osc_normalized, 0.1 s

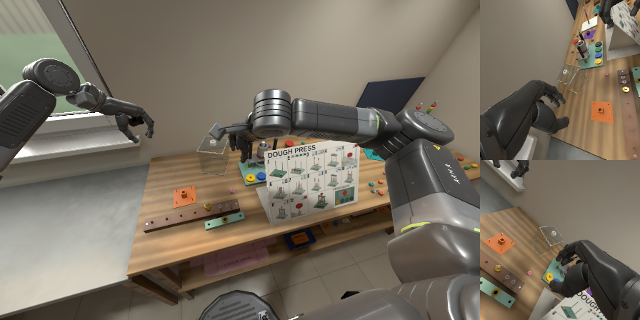R 450 -120 310, 10 1 -99, 99 14 10, 42, tips 14 19 125, 23 76 125, 7 75 125, -10 40 66, -21 39 59. L 587 176 333, 0 0 -100, -58 82 0, 27, tips 15 -26 125, 24 -68 125, 6 -68 125, -10 -40 66, -21 -39 59. Base. Head -15 42. Camera 77 -22 634, 71 -19 -68, -26 -97 0

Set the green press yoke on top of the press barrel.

[-0.086, 0.102, -0.042, 0.004, -0.005, -0.032, 0.13, 0.000, 0.000, 0.000, 0.000, 0.000, 0.000, 0.000, 0.000, 0.000, 0.000, 0.000, 0.000, 0.000, 0.000, 0.000, 0.001, 0.002, -0.001, 0.000, 0.000, 0.000, 0.44, 0.000, 0.000, 0.000, 0.000, 0.000, 0.000, 0.000, 0.000, 0.000, 0.000, 0.000, 0.000, 0.000, 0.000, 0.000, 0.000, 0.000, 0.000, 0.000, 0.000]
